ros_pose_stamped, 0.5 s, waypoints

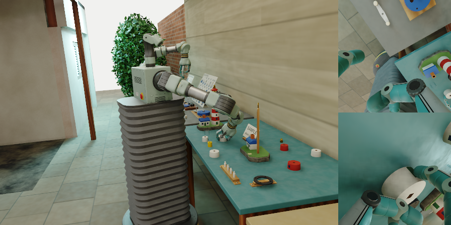R 425 -213 14, 7 61 -79, 8 78 62, 57, tips 0 26 104, 37 19 149, -37 19 149. L 474 401 386, -1 0 -100, 96 -28 -1, 77, tips 0 -26 107, 49 -27 147, -49 -28 146. Base. Camera -584 -1684 643, 38 90 -23, 91 -40 -7
right_pose: {position: {x: 0.4254, y: -0.2131, z: 0.0143}, orientation: {x: 0.050, y: 0.944, z: 0.327, w: 0.019}}
right_gripper: {position: 0.0565}
right_thumb: {thumb_x: 0.0000, thumb_y: 0.0263, thumb_z: 0.1039}
right_index: {index_x: 0.0366, index_y: 0.0185, index_z: 0.1487}
right_middle: {middle_x: -0.0370, middle_y: 0.0188, middle_z: 0.1487}
left_pose: {position: {x: 0.4739, y: 0.4011, z: 0.3862}, orientation: {x: -0.801, y: -0.599, z: 0.003, w: 0.002}}
left_gripper: {position: 0.0765}
left_thumb: {thumb_x: 0.0000, thumb_y: -0.0263, thumb_z: 0.1066}
left_index: {index_x: 0.0488, index_y: -0.0275, index_z: 0.1467}
left_middle: {middle_x: -0.0490, middle_y: -0.0282, middle_z: 0.1464}
base: {forward: 0.0000, left: 0.0000, turn_left: 0.000}

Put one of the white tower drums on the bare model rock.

right_pose: {position: {x: 0.4233, y: -0.2375, z: 0.1242}, orientation: {x: 0.064, y: 0.943, z: 0.324, w: 0.023}}
right_gripper: {position: 0.0408}
right_thumb: {thumb_x: 0.0000, thumb_y: 0.0261, thumb_z: 0.1040}
right_index: {index_x: 0.0224, index_y: 0.0139, index_z: 0.1463}
right_middle: {middle_x: -0.0237, middle_y: 0.0141, middle_z: 0.1468}
left_pose: {position: {x: 0.4739, y: 0.4009, z: 0.3864}, orientation: {x: -0.801, y: -0.599, z: 0.003, w: 0.002}}
left_gripper: {position: 0.0768}
left_thumb: {thumb_x: 0.0000, thumb_y: -0.0263, thumb_z: 0.1046}
left_index: {index_x: 0.0486, index_y: -0.0275, index_z: 0.1466}
left_middle: {middle_x: -0.0488, middle_y: -0.0282, middle_z: 0.1463}
